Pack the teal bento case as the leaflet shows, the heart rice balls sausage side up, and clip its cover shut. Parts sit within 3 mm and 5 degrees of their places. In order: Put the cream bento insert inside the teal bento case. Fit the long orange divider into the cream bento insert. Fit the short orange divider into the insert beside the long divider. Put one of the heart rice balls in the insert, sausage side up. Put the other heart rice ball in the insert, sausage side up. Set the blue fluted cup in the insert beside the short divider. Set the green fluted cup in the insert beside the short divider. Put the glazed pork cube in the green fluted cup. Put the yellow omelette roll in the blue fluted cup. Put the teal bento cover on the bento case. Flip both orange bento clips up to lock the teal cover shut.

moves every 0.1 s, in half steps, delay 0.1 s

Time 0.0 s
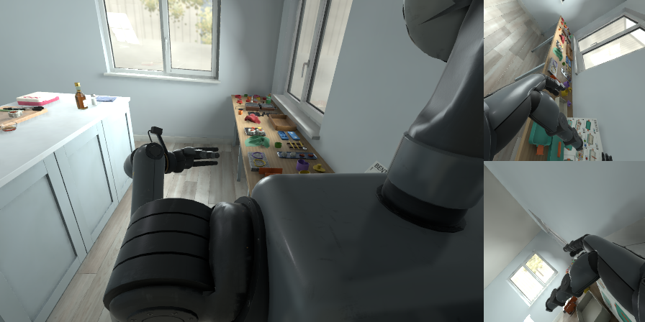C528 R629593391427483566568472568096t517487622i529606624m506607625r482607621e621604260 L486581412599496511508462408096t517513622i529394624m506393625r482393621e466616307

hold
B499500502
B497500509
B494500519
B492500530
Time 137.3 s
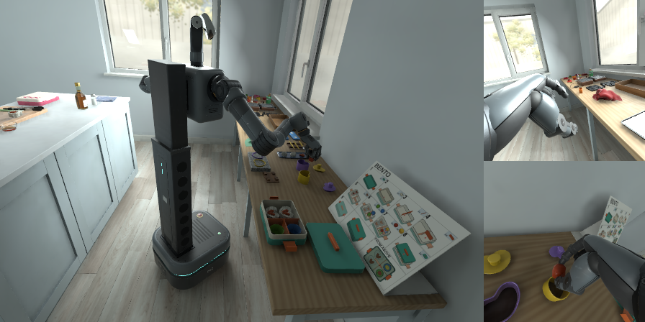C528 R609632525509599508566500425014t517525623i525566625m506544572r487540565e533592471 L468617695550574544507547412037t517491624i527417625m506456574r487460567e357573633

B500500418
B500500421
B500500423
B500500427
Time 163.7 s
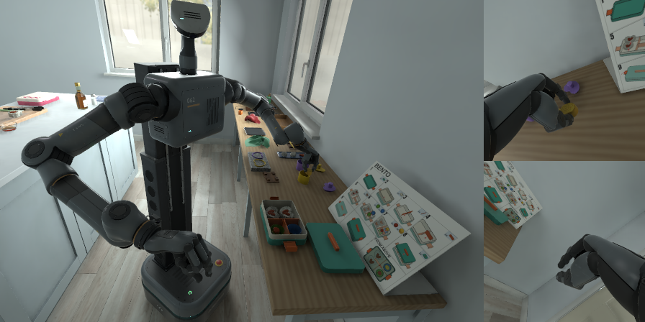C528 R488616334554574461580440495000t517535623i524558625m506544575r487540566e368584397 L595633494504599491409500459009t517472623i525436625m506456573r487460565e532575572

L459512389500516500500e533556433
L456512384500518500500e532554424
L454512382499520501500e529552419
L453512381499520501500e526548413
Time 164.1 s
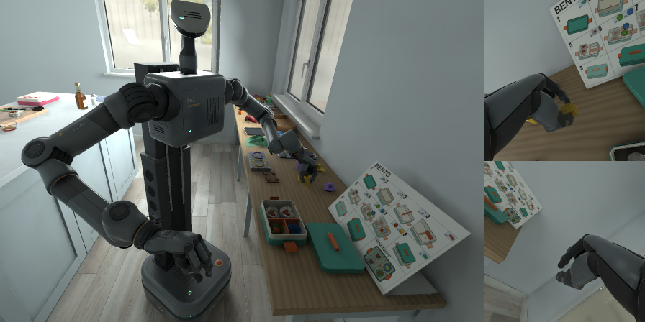C528 R488616334554575461580440495000t517535623i524558625m506544575r487540566e368584397 L586636470503600491404500471009t517472623i525436625m506456573r487460565e539587558

L454512382497518500500e521542409
L456512381499518499500e517536405
L454512382500518500500e512530401
L456512384499518501500e509522402
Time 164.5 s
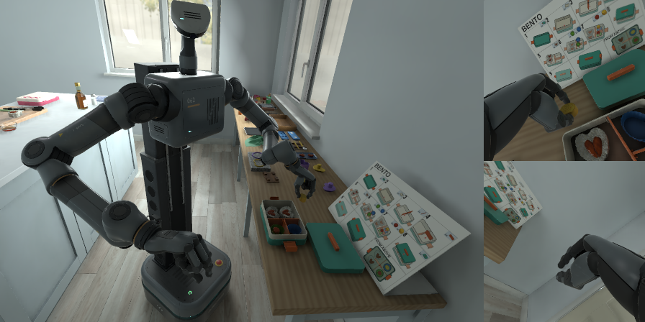C528 R488616334554575461580440495000t517535623i524558625m506544575r487540566e368584397 L576638444502600490401500485009t517472623i525436625m506456573r487460565e544596538

L458516391499518501500e504516408
L461520402500516500500e498512418
L473526431499512499500
L485528463
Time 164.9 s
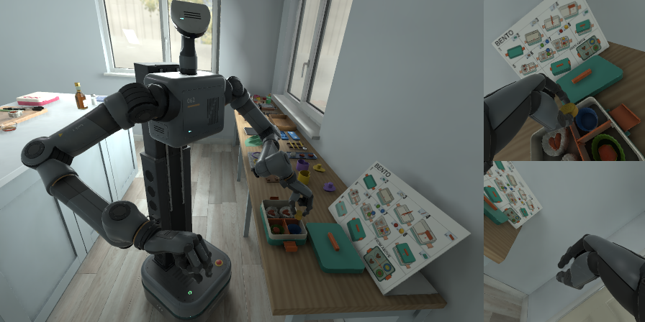C528 R488617334554575461580440495000t517535623i524558625m506544575r487540566e368584397 L568642421500600491400500497009t517472623i525436625m506456573r487460565e545600518

L493518486499502501500
L498506496
hold
hold
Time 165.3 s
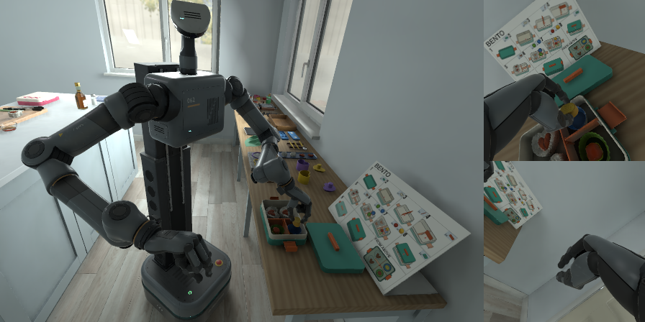C528 R488616334554575461580440496000t517535623i524558625m506544575r487540566e368584397 L566646418500600490400500499009t517472623i525436625m506456573r487460565e544601514

hold
L501502501500508500500
L500504503501514499500
L500504503501516499500
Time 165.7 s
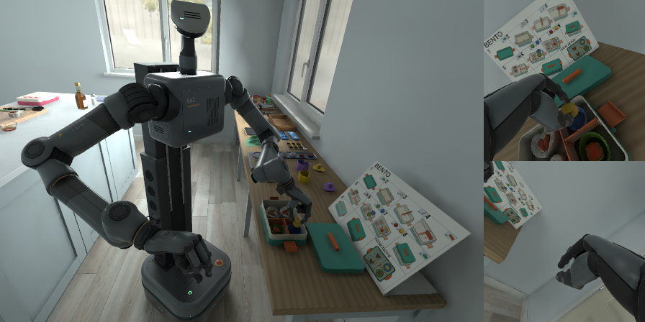C528 R488617334554575461580440495000t517535623i524558625m506544575r487540566e368584397 L567646418499600491400500502009t517472623i525436625m506456573r487460565e544601514

L499504501501518499500
L497506500501520499500
L499506501501520499500
L499512501501518499500
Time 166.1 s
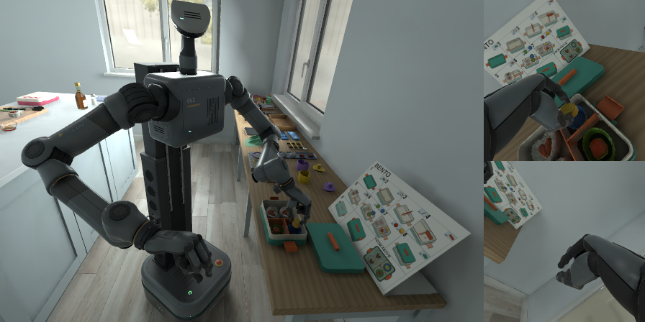C528 R488616334554575461580440495000t517535623i524558625m506544575r487540566e368584397 L566647418500600492401501514009t517472623i525436625m506456573r487460565e545600517

L499522501503514500500
L500528500
L500530500500502500500e500500500
L500526500
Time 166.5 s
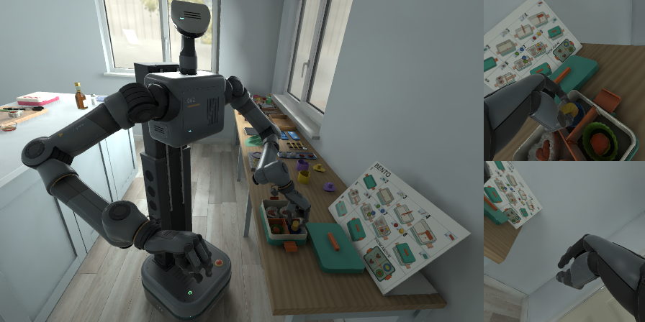C528 R488616334554575461580440495000t517535623i524558625m506544575r487540566e368584397 L566651419499600493403501524009t517472623i525436625m506456573r487460565e546599519

L501520501
L499512501
Lt500499500
L500500500t500501500i500499500
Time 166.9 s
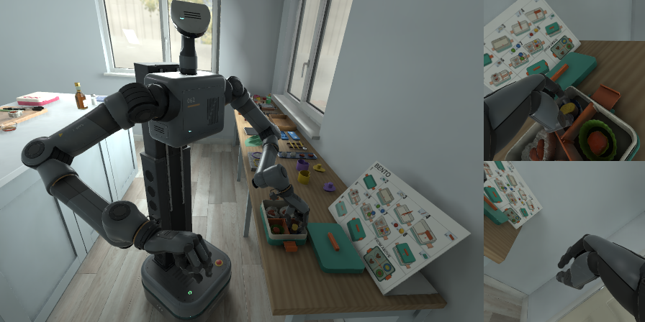C528 R488616334554575461580440495000t517535623i524558625m506544575r487540566e368584397 L566656419499600493403501524009t517472623i525436625m506456573r487460565e545600519

Lt500503500i500497500m500500501r500500501
Lt500504500i500495500
Lt500504500
Li500496500m500500501r500500501
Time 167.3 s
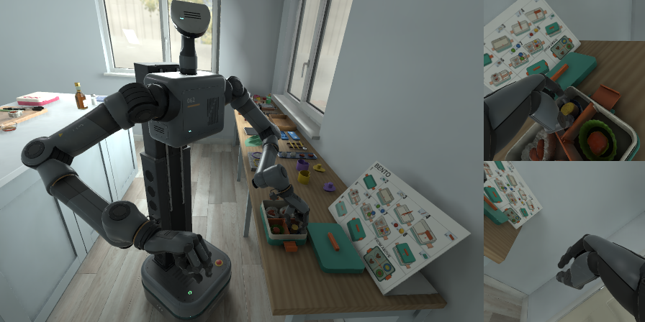C528 R488616334554575461580440495000t517535623i524558625m506544575r487540566e368584397 L566656419499600493403501524013t517474623i525433625m506456574r487460566e545600519

Lt500504501i500496501
Lt500502500i500499500
Lt501500500
L500492500t500499500
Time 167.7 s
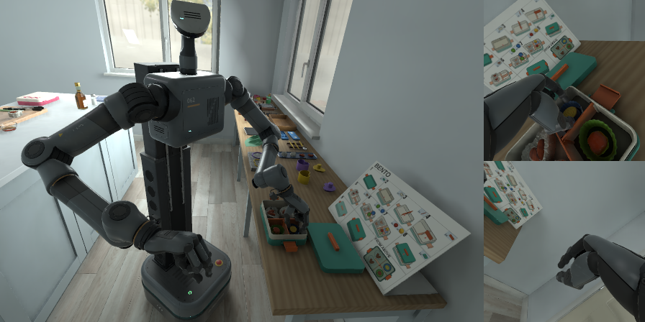C528 R488616334554575461580440495000t517535623i524558625m506544575r487540566e368584397 L566656419499600493403501524018t517478624i526430625m506456575r487460567e545600519

L500486500
hold
L500496500
hold
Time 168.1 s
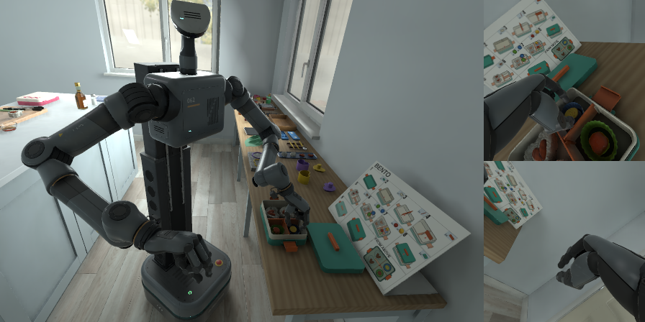C528 R488616334554575461580440495000t517535623i524558625m506544575r487540566e368584397 L566654419499600493403501524017t517477624i526430625m506456575r487460567e545599519

hold
hold
L500482500t500495500i499505500
L500468500500502500500t500489500i499510500
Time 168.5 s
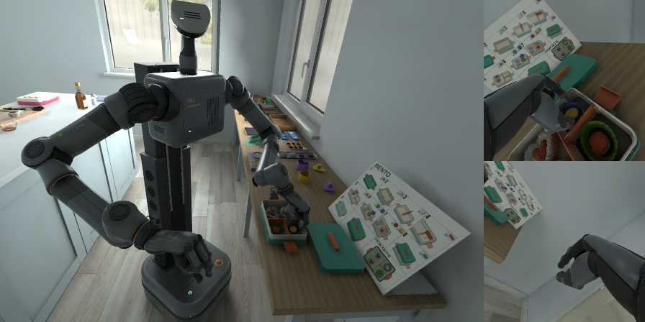C528 R488617334554575461580440495000t517535623i524558625m506544575r487540566e368584397 L566653419499600493403501524017t517477624i526430625m506456575r487460567e546599519

L500472500501508499500t500489500i499511500
L497486500503516497500t500499500i500501500m500500499
L497496500504526496500t500499500i500502500m500499500
L497500500504532496500i500502500m500499500
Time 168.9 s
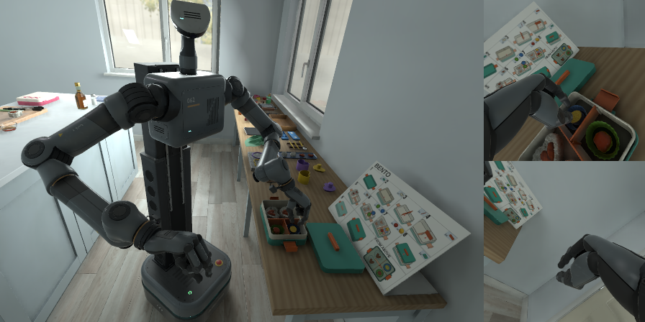C528 R488616334554575461580440495000t517535623i524558625m506544575r487540566e368584397 L566649419500600494405502530002t517467624i525440625m506456575r487460567e547598520

L497500503505532497500m500500499r500500499
L497500503505528497500t500498500m500501500r500500501e516478515
L499500501503522497500t500498499i500502499r500500499
L499500499501514499500m500500499
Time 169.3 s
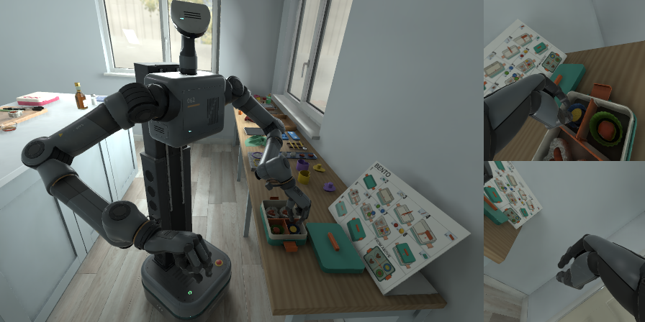C528 R488616334554574461580440495000t517535623i524558625m506544575r487540566e368584397 L566649419502600498415503553001t517467624i525442625m506456574r487460567e550594524

Lt500499500i500501500m500500501r500500499
L500500500500502500500m500500499
hold
Lt500499500r500500499
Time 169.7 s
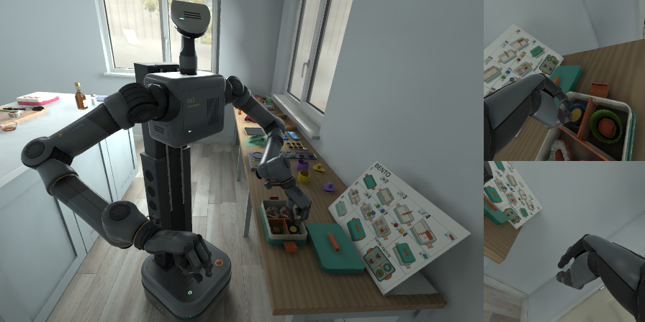C528 R488616334554575461580440495000t517535623i524558625m506544575r487540566e368584397 L566649419502600498418503557000t517466624i524443625m506456574r487460566e551592525

Lm500500501r500500501
hold
hold
hold
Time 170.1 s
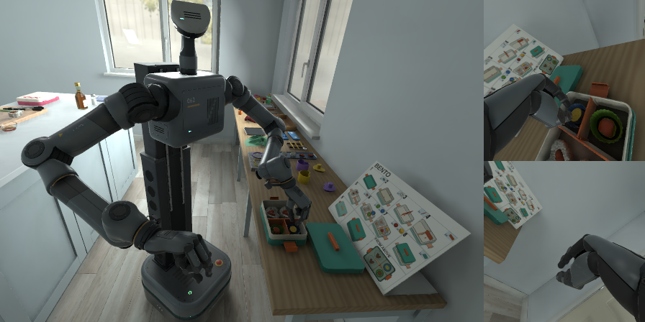C528 R488616334554575461580440495000t517535623i524558625m506544575r487540566e368584397 L566649419502600498418503556000t517465623i524443625m506456575r487460566e551592525

L499502501
L499512501
L500524500
L500530500
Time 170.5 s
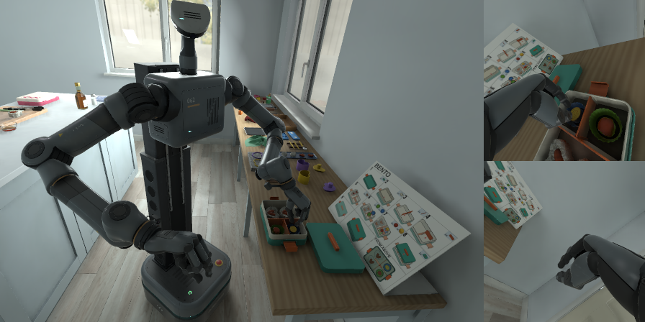C528 R488616334554575461580440495000t517535623i524558625m506544575r487540566e368584397 L566650419502600498417503556000t517465623i524443625m506456575r487460567e550593525

L500528500
L501524501
L500518500
L500510500500492500500
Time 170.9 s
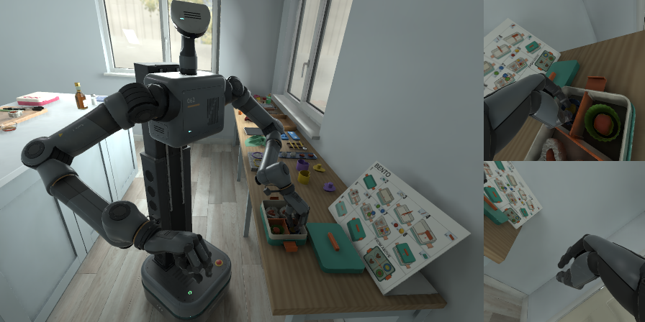C528 R488616334554575461580440495000t517535623i524558625m506544575r487540566e368584397 L566656419502600498418503556000t517465623i524443625m506456575r487460567e549595524

L500502500500486500500
L501500499500480500500
L504500498500478500500
L503500497500478500500i500499500e496508480
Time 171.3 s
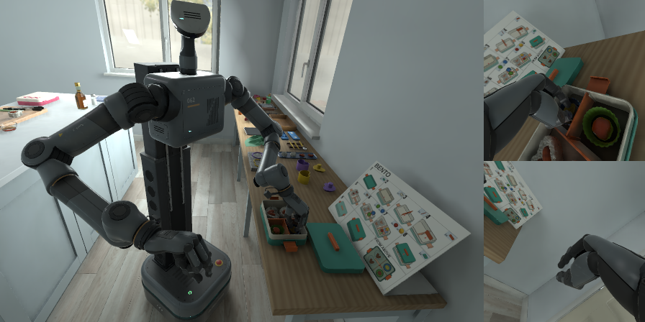C528 R488616334554575461580440495000t517535623i524558625m506544575r487540566e368584397 L566657419503600498412503547000t517465623i524443625m506456575r487460567e547597522

L501500499500478500500
L501500499500480500500t500499500
L503502500501480499500
L501502499501478499500
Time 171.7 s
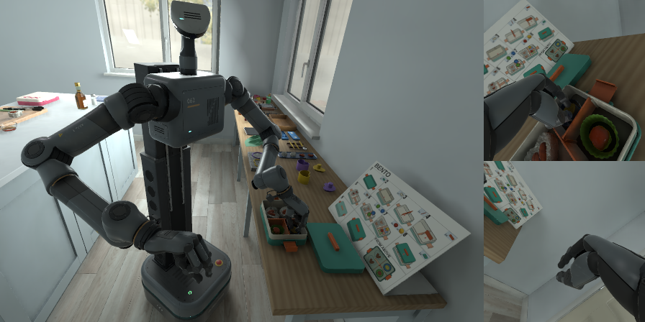C528 R488616334554575461580440495000t517535623i524558625m506544575r487540566e368584397 L566657419503600499405503532000t517465623i524442625m506456575r487460567e546599519

L503500497500478500500
L503500497500480500500i500501500
L501500499500484500500
L501496501
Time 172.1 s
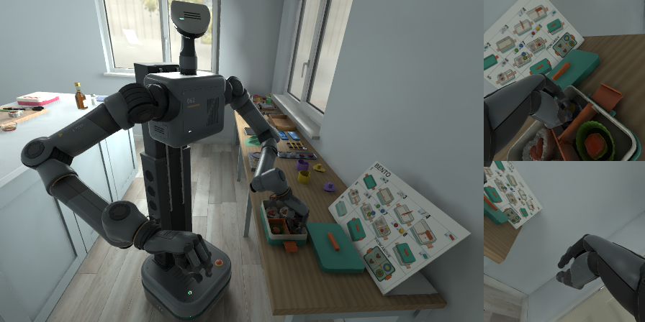C528 R488616334554575461580440495000t517535623i524558625m506544575r487540566e368584397 L567657418503600499402503517000t517464623i524442625m506456575r487460567e544602514

L500488500500498500500
L500482500
L500480500
L500488500t500501500
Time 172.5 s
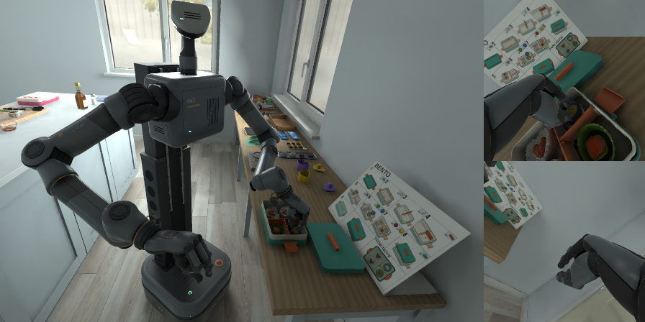C528 R488616334554575461580440496000t517535623i524558625m506544575r487540566e368584397 L567654418503600499401503515000t517464623i524443625m506456575r487460567e543602513

L500494500
L500498500
hold
hold
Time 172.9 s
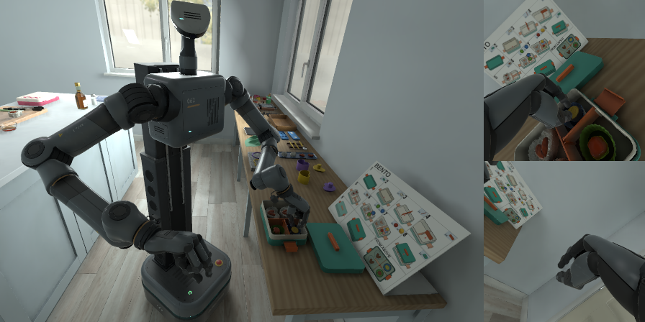C528 R488616334554575461580440495000t517535623i524558625m506544575r487540566e368584397 L567653418503600499401503515000t517465623i524443625m506456575r487460567e544602514

L500484500t500506500i500494500e508490499
L500470500500504500500t500511500i501488500
L500476500501514501500t500514500i501485500
L499492501501524501500
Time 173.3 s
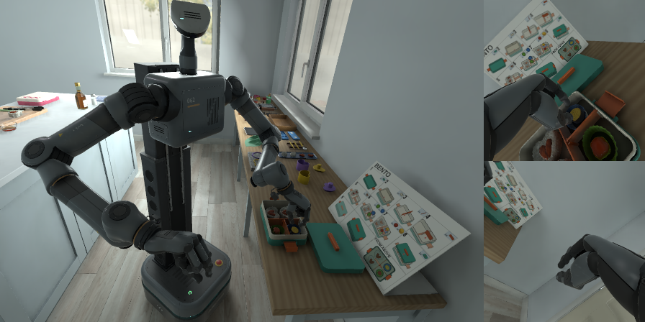C528 R488617334554575461580440495000t517535623i524558625m506544575r487540566e368584397 L567649418503600499402503518010t517472624i525435625m506456575r487460567e545600514

L499500501500534500500
L499500501501542501500
L499500501501546501500
L499500501500546503500
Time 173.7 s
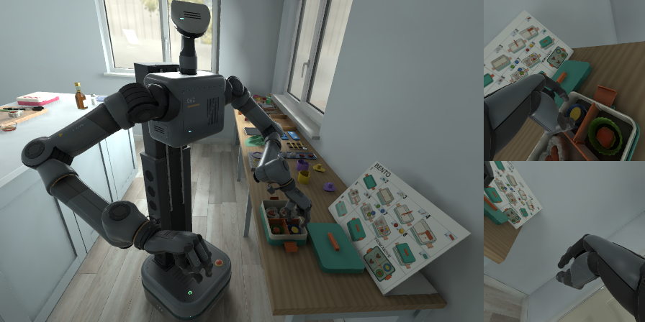C528 R488616334554574461580440495000t517535623i524558625m506544575r487540566e368584397 L566649418502600500410502543021t516480623i526427625m506456575r487460567e548597519

L497500503499540501500e519472530
L499498501500534500500
L499500501500526500500
L500500500499516501500
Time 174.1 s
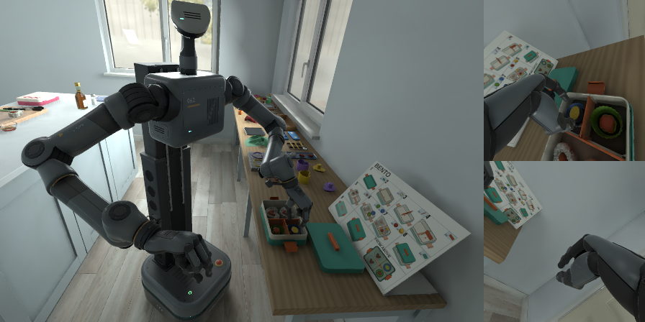C528 R488616334554574461580440496000t517535623i524558625m506544575r487540566e368584397 L566649419502600500426501567022t516480623i526427625m506456575r487460567e552591526

L500500500499508501500
hold
hold
hold
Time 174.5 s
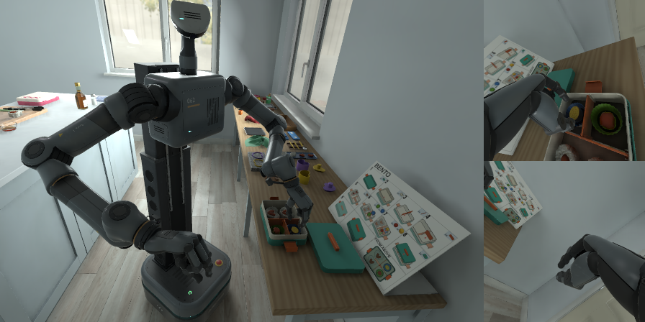C528 R488616334554575461580440495000t517535623i524558625m506544575r487540566e368584397 L566649419501600499430501571022t516480623i526427625m506456575r487460567e552590527

L501502501501502501500
L501514501
L500526500
L499532499
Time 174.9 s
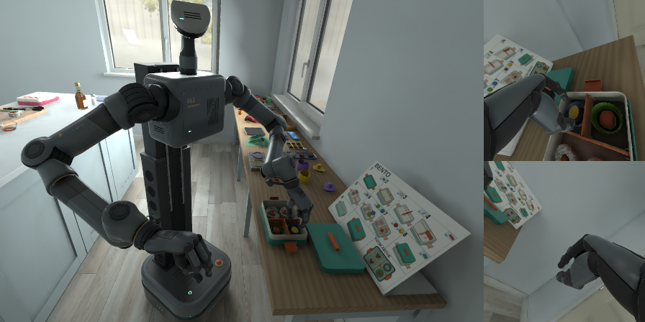C528 R488616334554575461580440495000t517535623i524558625m506544575r487540566e368584397 L566651419500600500430500572022t516480623i526427625m506456575r487460567e552590527

L500528500
L500518500
hold
hold
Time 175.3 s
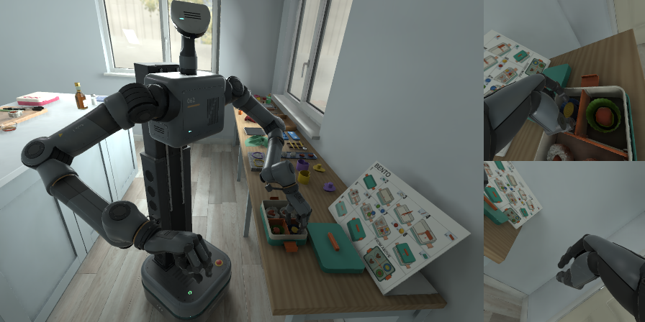C528 R488616334554575461580440495000t517535623i524558625m506544575r487540566e368584397 L566655418500600500430500572022t516480623i526427625m506456575r487460567e551592526

hold
L501502501
hold
L503502500
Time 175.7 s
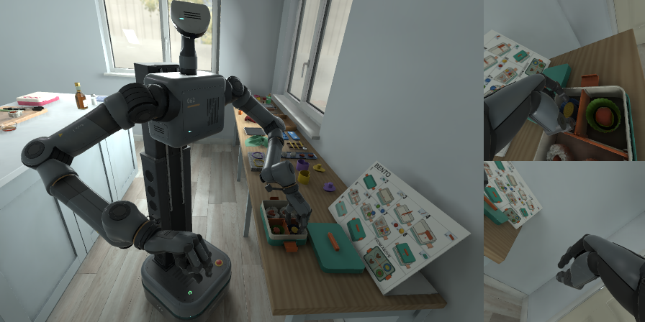C528 R488616334554575461580440495000t517535623i524558625m506544575r487540566e368584397 L566656419500600500430500572022t516480623i526427625m506456575r487460567e551592526

L504500498
L508500497
L508500497
L504496498t501501500
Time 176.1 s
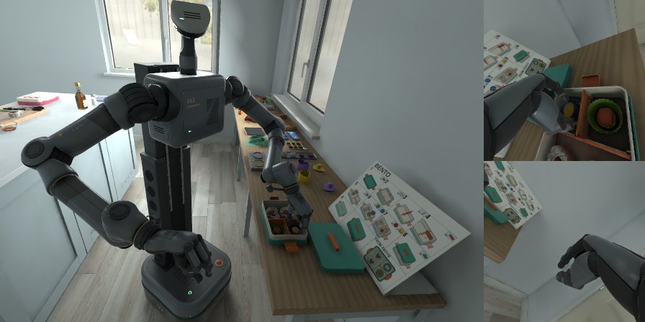C528 R488616334554574461580440496000t517535623i524558625m506544575r487540566e368584397 L567656418500600500430500572022t517480623i526427625m506456575r487460567e551592526

L501490499
L500486500
L500484500
L500488500t499500500
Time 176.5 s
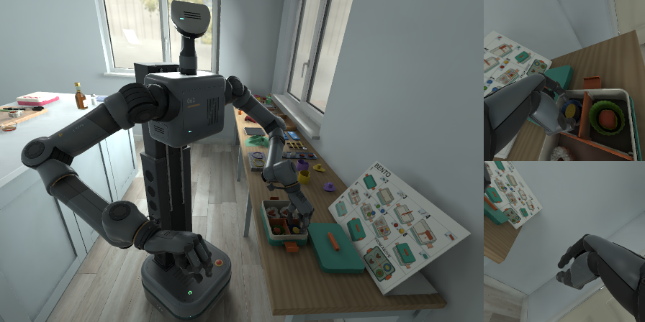C528 R488616334554575461580440495000t517535623i524558625m506544575r487540566e368584397 L568654418500600500430500572022t517481623i526427625m506456575r487460567e551592526

hold
hold
hold
L500486500500498500500t500494500i499505500
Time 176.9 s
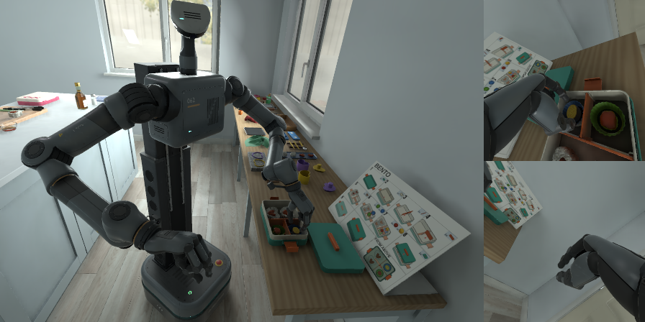C528 R488616334554575461580440495000t517535623i524558625m506544575r487540566e368584397 L568652418500600500430500572022t517481623i526427625m506456575r487460567e552591526

L499474501499494499500t500489500i499510500
L500478500499482499500t500488500i499511500e501498493
L500492500500470500500t500489500i499511500
L500498500501460499500t501500500i500501500
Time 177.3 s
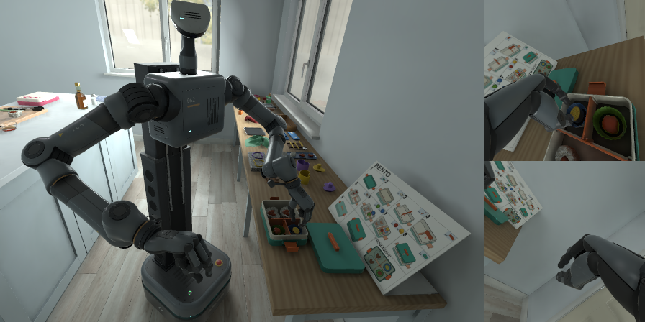C528 R488616334554575461580440496000t517535623i524558625m506544575r487540566e368584397 L568649418501600499426501567009t516472624i525436625m506456575r487460567e552591526

L500502500501454499500t501500500i500501500m500500499r500500499
L500502500499450499500t500497500i500502500m500500501r500500501
L500500500499450499500t500499500i500502500m500500499r500500499
L500500500500454497500t500499500i500502500e483520461
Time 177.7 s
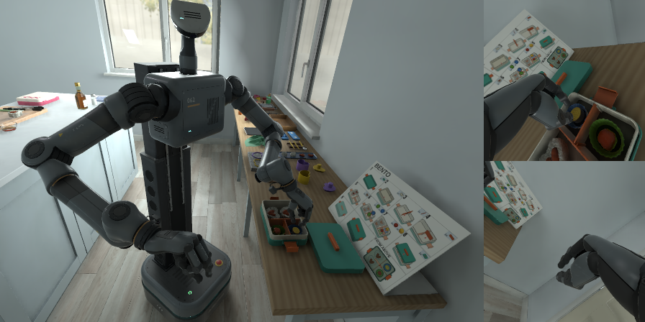C528 R488617334554575461580440495000t517535623i524558625m506544575r487540566e368584397 L568649418502600499406502535003t517468624i525440625m506456575r487460567e548596519

L500500500501462499500t500499500m500499500r500499500
L500500500500474500500i500501500m500499500r500500499
L500500500500482500500t500498500i500501500m500500501r500500501
L500500500501490499500i500502500
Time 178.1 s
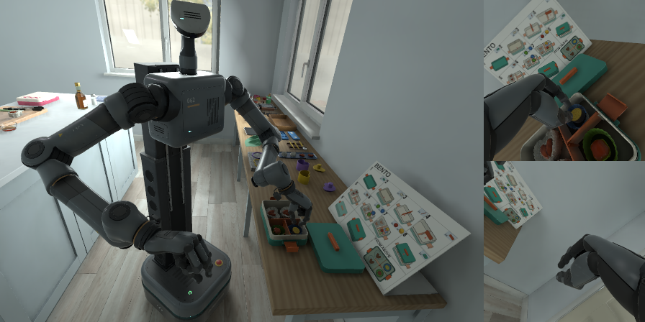C528 R488617334554575461580440495000t517535623i524558625m506544575r487540566e368584397 L568649418503600500401503510001t517466624i525441625m506456574r487459566e545600513

Lm500501499r500500499
L500500500500500500500t500499500i500501500m500501500r500500501
Lm500500501
Li500499500m500500501r500500501
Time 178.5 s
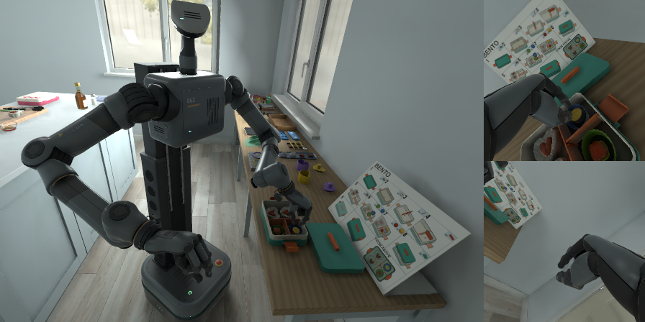C528 R488616334554575461580440495000t517535623i524558625m506544575r487540566e368584397 L568649418503600500400503507000t517465624i524443625m506457574r487460566e544601511

hold
hold
L500500500500494500500
L500500500500490500500
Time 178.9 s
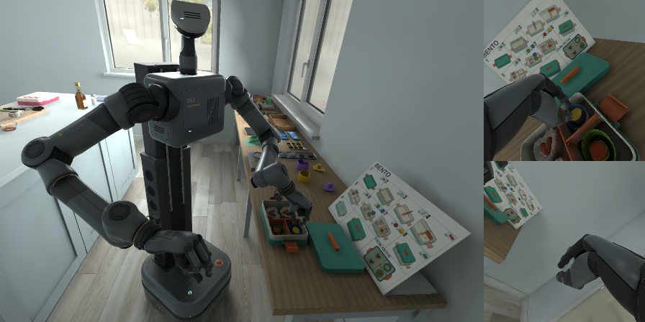C528 R488616334554575461580440495000t517535623i524558625m506544575r487540566e368584397 L568649418503600500400503507000t517465624i524442625m506456575r487460567e544601511

L500500500500488500500
L500502500500490500500
L500512500500494500500
L500524500
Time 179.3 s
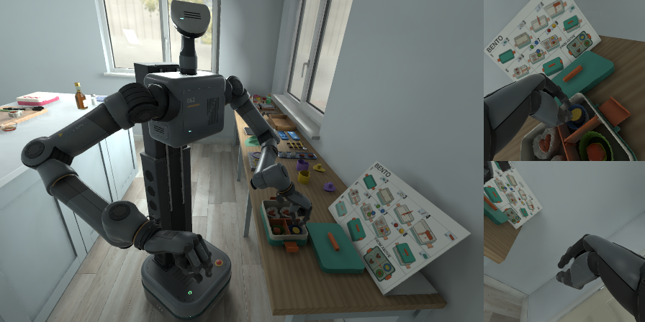C528 R488617334554575461580440495000t517535623i524558625m506544575r487540566e368584397 L568649418503600500400503499000t517465624i524442625m506456575r487460567e543602509

L499530501
L500528500
L500524500
L499518501
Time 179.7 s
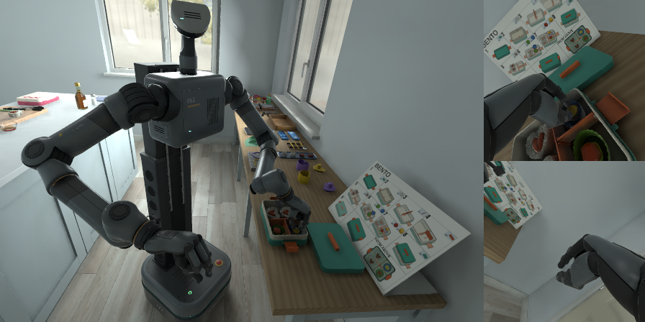C528 R488616334554575461580440495000t517535623i524558625m506544575r487540566e368584397 L568655418503600500400503499000t517465624i524442625m506456575r487460567e541603509

L496510502500492500500e500500494
L494504500500486500500
L494500500500484500500i500501500
L494500500500486500500t499500500
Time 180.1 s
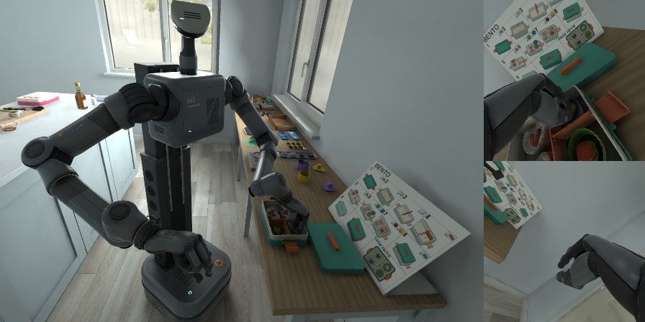C528 R488616334554574461580440496000t517535623i524558625m506544575r487540566e368584397 L567657418503600500400503494000t517465624i524442625m506456575r487460567e541603507

L497494500500492500500
L499488501
L500484500
L500482500
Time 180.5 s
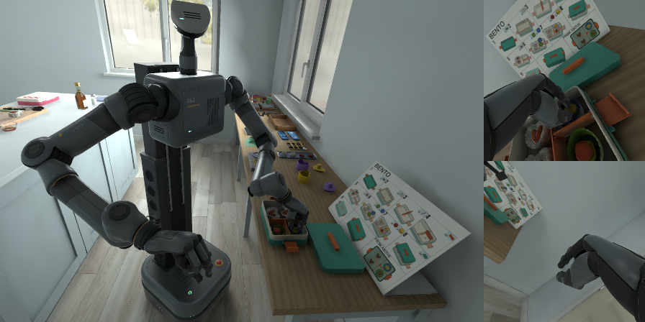C528 R488616334554575461580440495000t517535623i524558625m506544575r487540566e368584397 L566655418503600501401503487000t516465624i524443625m506456575r487460567e539604506

L500486500
hold
hold
hold
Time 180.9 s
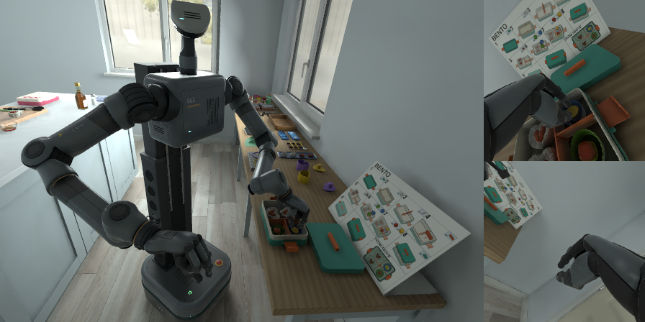C528 R488616334554575461580440495000t517535623i524558625m506544575r487540566e368584397 L566653418503600501401503487000t516465624i524443625m506456575r487460567e540604506

L500482500
L497470500
L482476500500498500500
L466490499
